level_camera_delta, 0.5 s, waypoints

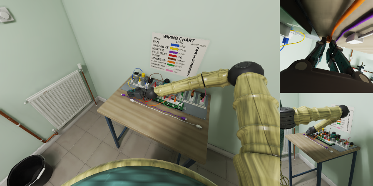R -82 647 671, -73 47 50, -56 0 -83, 12. Base. Camera 683, 0 69 72, 100 0 0

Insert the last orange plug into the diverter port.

R510440500500500500495 B500500500
